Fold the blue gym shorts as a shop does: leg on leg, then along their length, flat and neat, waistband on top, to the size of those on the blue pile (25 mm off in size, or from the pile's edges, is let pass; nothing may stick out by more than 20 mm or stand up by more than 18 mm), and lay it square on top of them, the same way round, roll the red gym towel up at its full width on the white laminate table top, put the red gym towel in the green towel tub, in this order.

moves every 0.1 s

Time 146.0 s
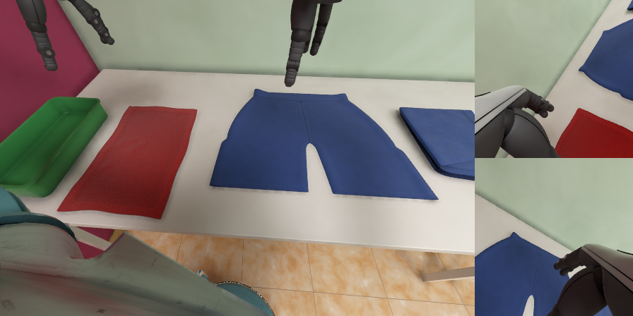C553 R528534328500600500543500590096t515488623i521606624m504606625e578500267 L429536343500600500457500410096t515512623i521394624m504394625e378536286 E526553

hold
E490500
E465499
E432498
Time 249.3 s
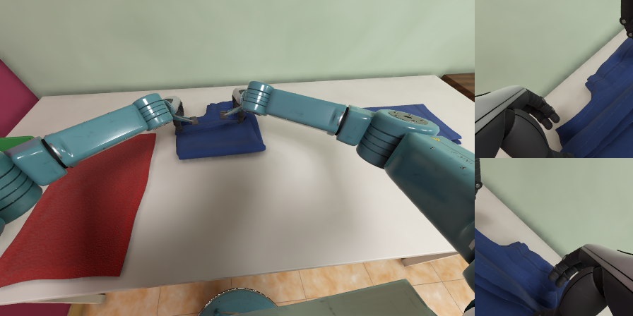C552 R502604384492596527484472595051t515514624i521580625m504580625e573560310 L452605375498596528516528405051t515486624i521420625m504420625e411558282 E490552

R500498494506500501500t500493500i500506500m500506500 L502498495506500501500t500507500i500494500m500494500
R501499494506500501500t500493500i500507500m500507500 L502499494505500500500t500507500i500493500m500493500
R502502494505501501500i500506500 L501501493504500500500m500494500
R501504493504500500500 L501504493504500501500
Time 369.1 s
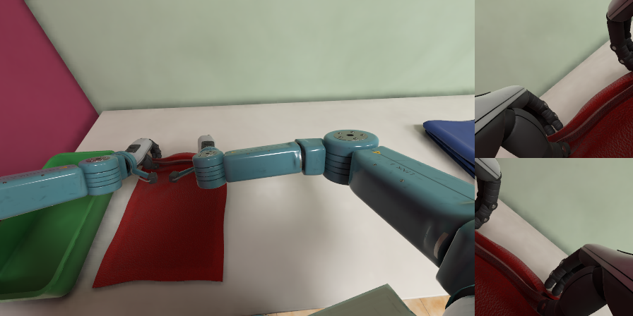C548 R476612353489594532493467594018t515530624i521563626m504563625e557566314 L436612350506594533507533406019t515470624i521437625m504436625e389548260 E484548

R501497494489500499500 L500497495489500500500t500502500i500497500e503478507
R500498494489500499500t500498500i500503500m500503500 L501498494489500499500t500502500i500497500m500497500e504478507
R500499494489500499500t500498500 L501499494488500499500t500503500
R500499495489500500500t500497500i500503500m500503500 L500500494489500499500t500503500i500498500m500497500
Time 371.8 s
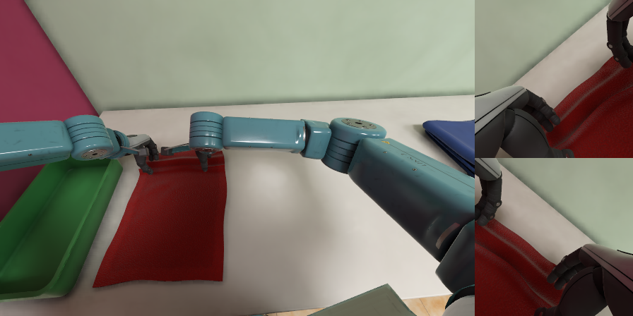C548 R477606345492600497492502600039t514520624i521574626m504574626e557561316 L437606343509600498507498400040t515480624i521425625m504426625e393529265 E484548

R498493514502500500500 L499492515502500500500
R499495515 L499494515
R500498514501500500500 L499498514501500500500
R499500513 L499501513
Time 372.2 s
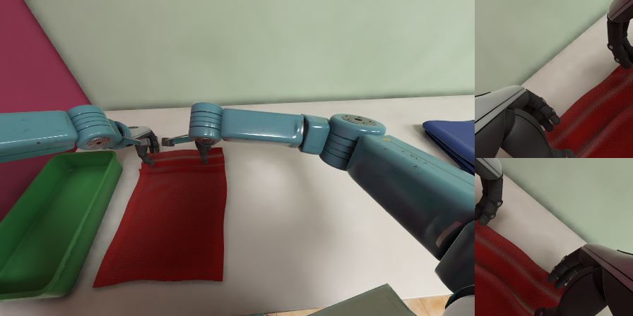C548 R476604352492600499492500600039t514520624i521574626m504574626e556559316 L436604349509600500508500400040t515480624i521425625m504426625e395529268 E484548

R499501512 L499502511
R500501507 L500501507
R500501502
hold
hold
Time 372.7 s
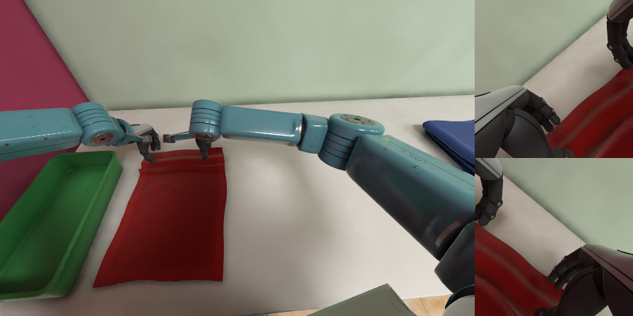C548 R476605354491600499492500600039t514520624i521574626m504574626e555559316 L436605352509600500508500400040t515480624i521426625m504426625e397530269 E484548

R500502503t501497500i500502500m500502500 L499502502t500503500i500498500m500498500
R500503505 L499503505i500497500m500497500
R499504506t500495500i500504500m500504500 L499504506t500505500i500496500m500496500
R499505505t500498500i500502500m500502500 L499505506t500503500i500498500
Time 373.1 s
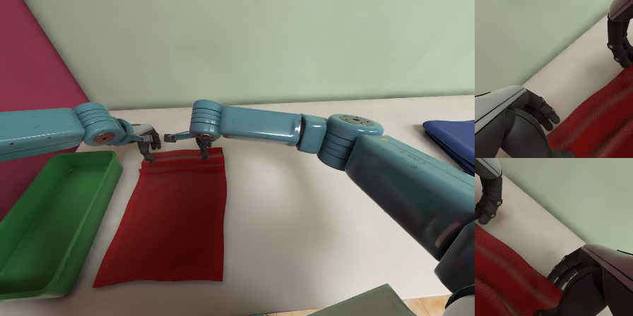C548 R476606356492600499492500600045t515517624i521576626m504577626e554559316 L436606353509600500508500400046t515483624i521423625m504423625e398531270 E484548

R499505504t500496500i500505500m500504500 L499505505t500504500i500496500m500496500
R500505504501500501500t500498500i500502500m500502500 L500506504t500502500i500498500m500498500
R499506503t500496500i500504500m500504500 L500506503t500504500i500496500m500497500
R500507503 L500506502i500498500
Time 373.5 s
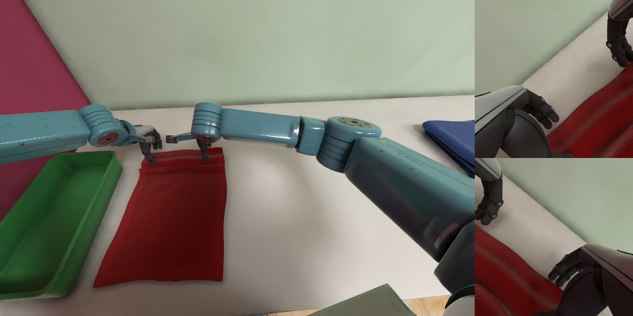C548 R476608358491600500492499600052t515514624i521580626m504580626e554561316 L436608355509600500508500400052t515487624i521419625m504419625e399533271 E484548

R500507502 L500506502t500502500
R500507502 L500508502i500499500m500499500
R500508501t500499500 L500509502
R500509501 L500509501
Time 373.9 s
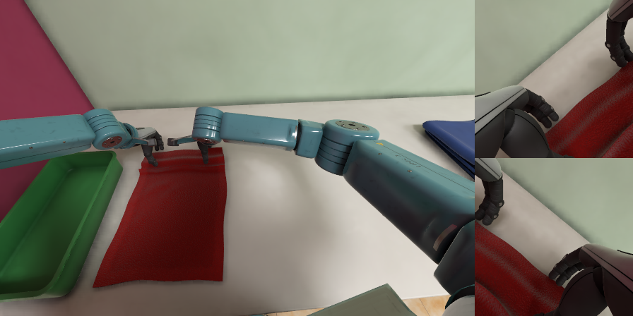C548 R476611358491600500492499600056t515512624i521582626m504582626e554562315 L436611356509600500508500400056t515489624i521418625m504418625e400535272 E484548

R500510501 L499509501
R500509501 L499509501
R500506501 L500506500
hold
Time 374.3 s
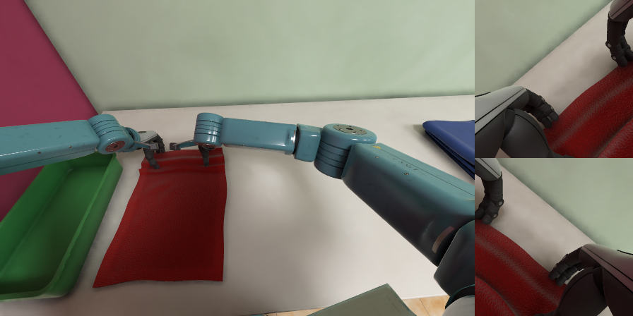C548 R476615359491600500492499600056t515511624i521582626m504582626e553564315 L436615356509600500508500400056t515489624i521417625m504418625e401537272 E484548

hold
hold
L500501500
R500502500 L500502500
R500503500 L500503500
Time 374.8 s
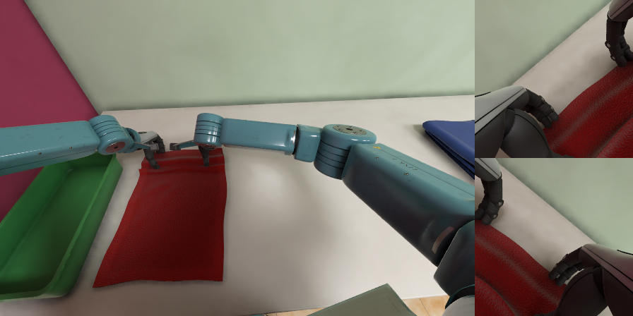C548 R476615359491600500492499600056t515511624i521582626m504582626e553564315 L436615356509600500508500400056t515489624i521417625m504418625e401538273 E484548

R499503500 L500503500
R499503500 L500504500
L500504500
L501504500m501499500
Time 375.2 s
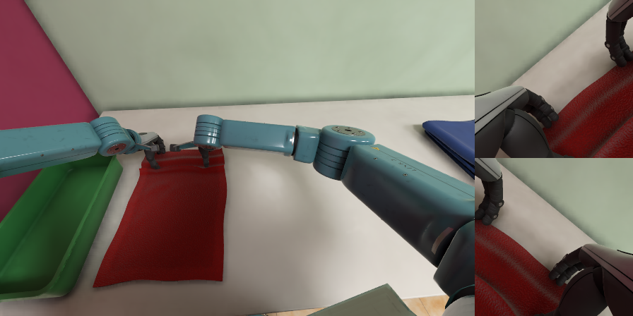C548 R475616359491600500492499600056t515511624i521582626m504582625e553564315 L436616356509600501508500400056t515489624i521417625m504418625e401538273 E484548

R500503500 L501504500500500500500
L500504500
Rm500501500
R500503500t501500501 Lm500498501
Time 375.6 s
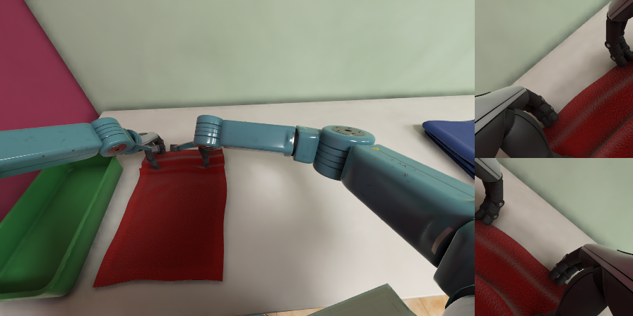C548 R475616359491600500492499600056t515511624i521582626m504583625e553564315 L436616356509600501508501400056t515489624i521417625m504418625e401539273 E484548

hold
R500503500
Rt501499500 Lm500497501
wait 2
Rt500500499 Lt500497500i500502500m500500501
Rt500506499i500496499m500498500 Lt501490500i500506500m500502500
Rt500513499i499492499m500496500 Lt501484499i500510500m500505500
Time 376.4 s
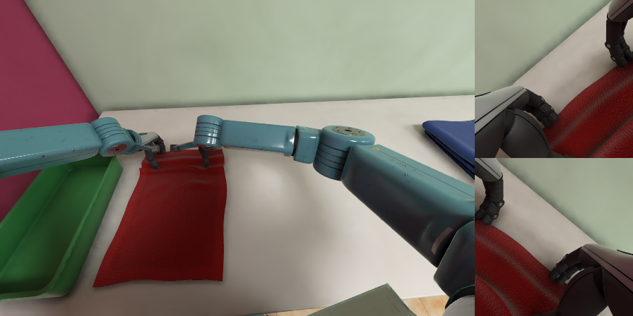C548 R475616359491600500492499600055t515512624i521581625m504582625e553564315 L436616356509600502508501400053t515487624i521420625m504419625e401539273 E484548

Rt501517498i499489499m500493499 L500503499t501484498i500510499m500506499
Rt501515498i500490499m500492499 L500503499t500487498i500509499m500507500
Rt500508499i500493499m500493500 Lt500495499m500506500
Ri500496500m500495501 Lt500499500i500502500
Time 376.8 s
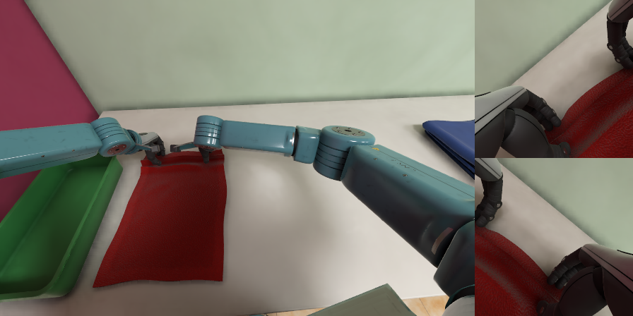C548 R476616359491600500492499600028t516529622i521570624m504574624e553564314 L436616356509600501508501400027t516470623i521430624m504426624e401539273 E484548

Rt499499501m500496501 L500503499t500505501i500498500m500500501
R500503499t500498501 Lt499509502i500495501m500498501
Rm500498501 Lt499510502i500494501m500497501
Rt500498501 Lt499509501i500495501
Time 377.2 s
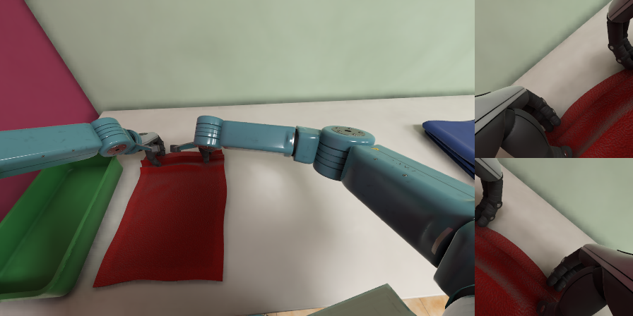C548 R475616359491600501492499600026t516528623i521568625m504570624e553564315 L436616356509600502508501400035t515477624i521427625m505427625e401539273 E484548

R500503500t500497501 Lt500508500m499497501
Ri500500501 L500504500t500506500i500498500m499497501
Rm500499500 Li500498500m499496501
Ri500501500 Lt500497500i500502500m500499501
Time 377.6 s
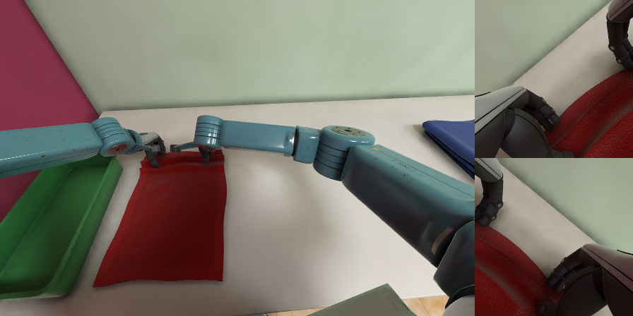C548 R475616359491600501492499600027t516527624i521568625m504570625e553564315 L436616356509600501508501400044t515483624i521424625m504426625e401539273 E484548

R500503499t499497500i500502500m500501500 L499503499t501490499i500506499m500502500
Rt499495500i500504500m500503500 Lt501484497i500510498m500504499
Rt499494501i500504501m500503501 Lt501484497i500510498m500505499
Ri501504500m500503501
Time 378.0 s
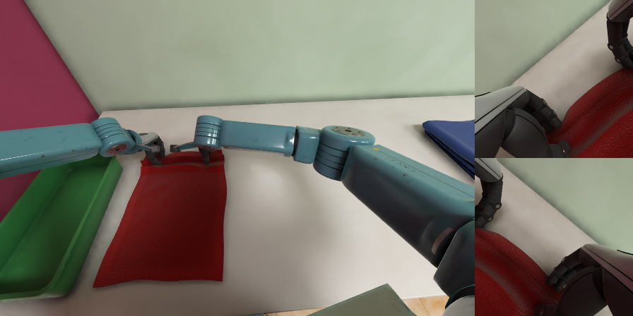C548 R475616359491600500492499600033t515523624i521571626m504571624e553564314 L436616356509600501507501400021t516468622i521434624m504430624e401539273 E484548

Rt500495500i501503500m500503501 L500503500t500498500i500502500
Rt500499500i500499500m500500501 Lt500500501i500501501m500502501
Rt500502500i500499500m500501501 Lt500502501
R500502500t500508499i500496499m500499500 Lt500503501i500499501
Rt501513498i500493499m500498500 Li500499500m500502500
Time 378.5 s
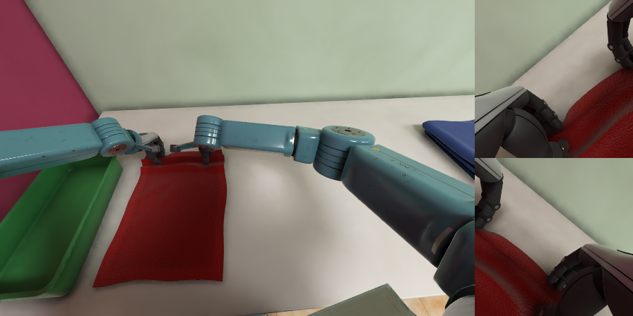C548 R475616359491600500492499600032t515524624i521571625m504571625e553564315 L436616356509600502508501400019t516468622i521435625m504432624e401539273 E484548

R500503500t501516496i499491498m500496499 Lt500503501i500499500m500501500
Rt501512497i499492498m500495499 L500504499t499503502i500499501m500500501
Rt501508498i500494499 Lt499505501i500497501
Rt500505499m500496500 L500503499t500498500i500502500m500500501
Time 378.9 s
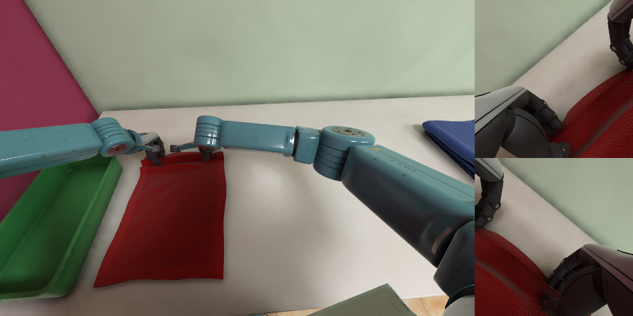C548 R475616359491600500492499600010t516539621i521562623m504566624e553564314 L436616357509600502508501400022t515470624i521434625m504433624e401539273 E484548

Rt500504499i500497500 Lt501490498i500506499m500503500
R500503501t500504499i500496499m500497500 L500504499t501486496i500509497m500504499
Rt500502500i500497499 Lm500504499
R500503500t500499501i500499500 Lt500495499i500504499
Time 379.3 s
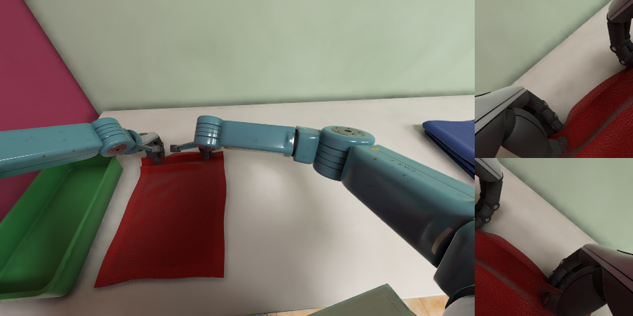C548 R475616359491600500492499600006t516540621i521560623m504563624e553565314 L436616356509600502508501400011t516463622i521439624m504436624e401539273 E484548

Rt500503500i500497500m500498500 Lt500493498i500505499m500503500
Rt500505499i500496499m500497500
Ri500495499 Lt501492498i499506499m500503500
R500503500t500506498i500494498m500496499 Li499507498
Lt501491497m500503499
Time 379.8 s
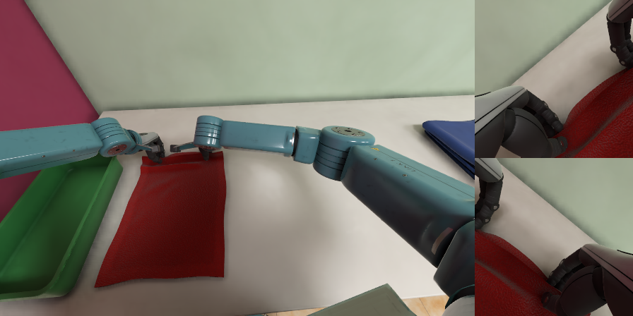C548 R475616359490600500492499600005t516541621i521560624m504562624e553564315 L436616356509600502508501400009t516462623i521440624m504437624e401539273 E484548

Li500508498m500503499
R500502500
Lt501491497
Lm500503500
R500503500 Lt501490497
hold
Li500508497m500503499
hold
Lt501489496
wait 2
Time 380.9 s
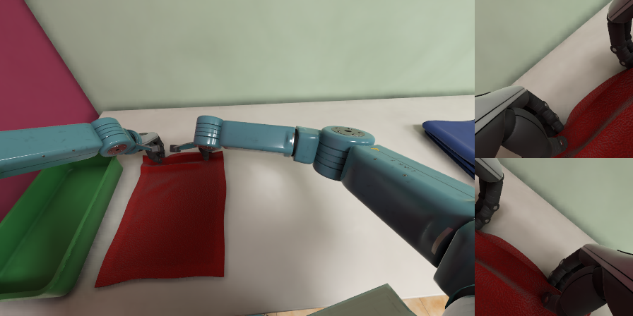C548 R475616359490600500492499600005t516541621i521559624m504562624e553565314 L436616356509600501508501400007t516462623i521441624m504440624e401539273 E484548

R500499501 L499501499
R501496501500500499500 L499497499500500500500
R501490501501500499500 L499492500501500500500
R501485501502500500500 L499486500502500501500t501491497
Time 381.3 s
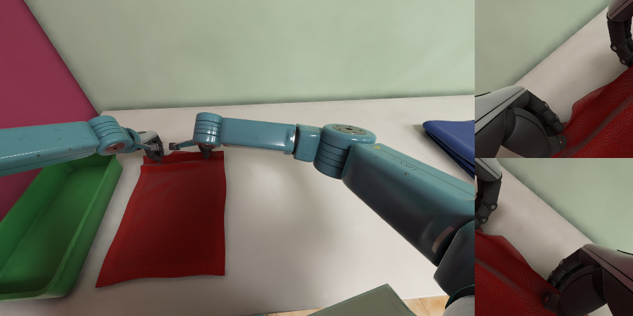C548 R476613359491600501492498600004t516541621i521559624m504561624e553564315 L436614356509600502508502400003t516460622i521443624m504440624e401538272 E484548

R500481501503500500500 L500481500503500501500
R501479501503500500500 L500479500503499500500
R500478500503500500500 L500479500503500500500
R500479500503500500500t501506498 L500478500503500500500i499506498
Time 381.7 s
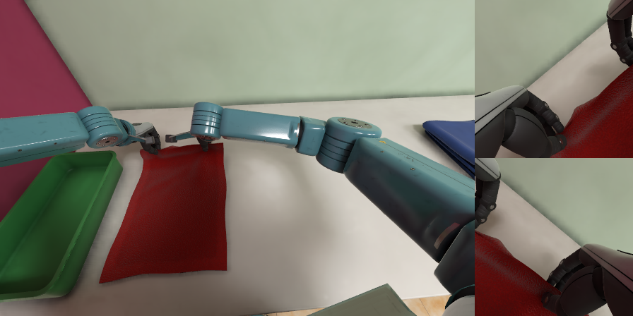C548 R476604359491599505492494600004t516541621i521559624m504561624e554561316 L436605356508599507508506401003t516460622i521443624m504440624e398534270 E484548

R499478500503500500500 L500478500e496486496
R500478501502500500500e501488504 L500478500502500500500e497486496
R500479501502500500500e501487504 L500479500503500500500m500502499e496488496
R500478501503500500500 L500479501503500500500
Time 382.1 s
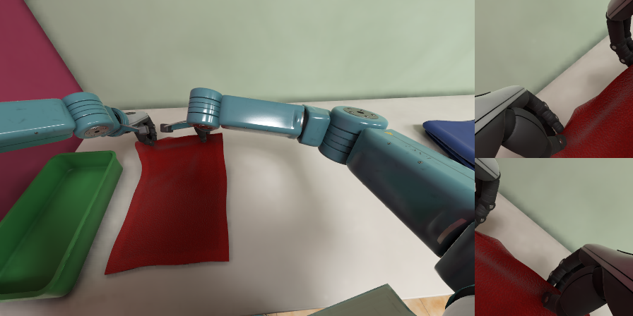C548 R476595360491599509492490599004t516541621i521559624m504561624e555556317 L436595356508599511508510401003t516460622i521443624m504440624e396528268 E484548

R500481499502500500500 L500481500502500500500
R500483500502500500500 L500483501502500500500
R500488500 L500487500
R500491500501500500500 L500491500501500501500
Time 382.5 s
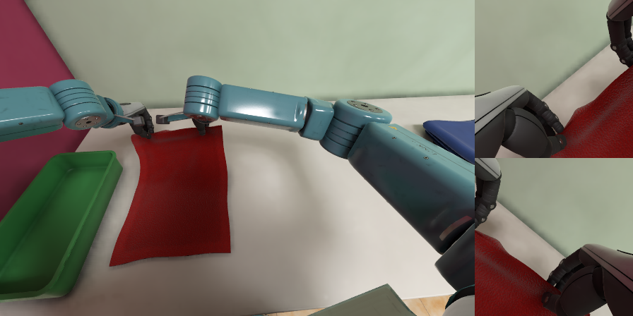C548 R476588360491599512492488599004t516541621i521559624m504561624e555553318 L436588357508599513508513401003t516459622i521443624m504441624e395525267 E484548

R500495500501500500500 L500496500
hold
Lt501492497
hold
R500500500 L500499500
R500496501 L500496501501500500500
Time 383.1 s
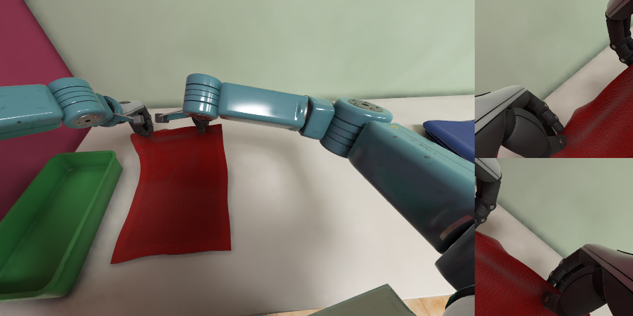C548 R476587360491599513492487599004t516541621i521559624m504561624e555552318 L436588357507599514508513401003t516459622i521443624m504441624e395524267 E484548

R501491502501499500500 L501491501
R501484504502499501500 L501484501502499500500i500507498
R502479505503498501500 L502478502502498500500
R502474506503498500500 L502473503503498500500e501486497
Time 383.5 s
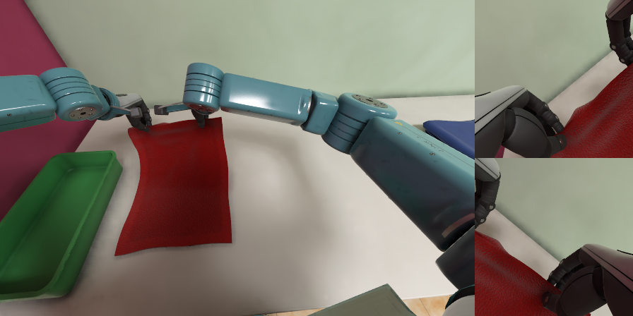C548 R476581361490598515491484598004t516541621i521559624m504561624e556550319 L436582357507598516509516402003t516460622i521443624m504441624e395522266 E484548

R503470507503498500500 L503471503503498500500t501491497m500503500e502484497
R502469507503498500500 L503469503504497500500e502485497
R503470507503497500500 L503469504504497500500e503486498
R503469507504497501500 L503469504503498501500i499507498
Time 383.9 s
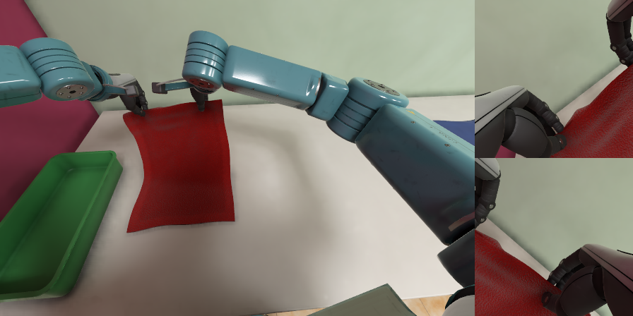C548 R477569364489598519487480597004t516541621i521559624m504561624e557544320 L437569359506597522513521403003t516459622i521443624m504441624e396516265 E484548

R503469507504498501500 L503469503503498501500t501490497
R502469507503498501500e503482501 L502468503503497501500i500508498m501503499
R502469507503498501500 L502469503504497500500
R503469507504497500500m500497499 L503469503504498500500i500509497m500504499
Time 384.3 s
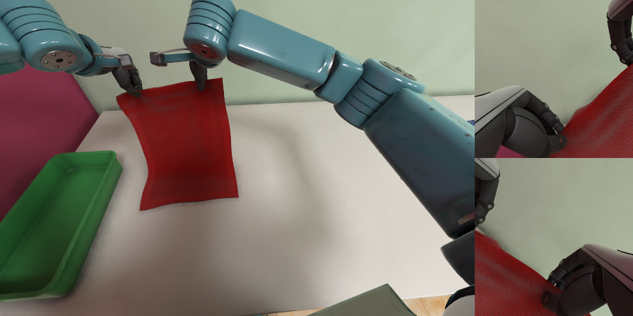C548 R478555367487596523484475595004t516541621i521559624m504561624e558537320 L438555361504596527517526405002t516459623i521443625m504441625e398510264 E484548

R503469507504497500500 L503469503503498501500t501489496
R502469507503498501500 L503469504503498501500e508485499
R502469507503498501500t500506498 L503469504504497501500m500504498
R502469506504497501500 L503469503504497500500
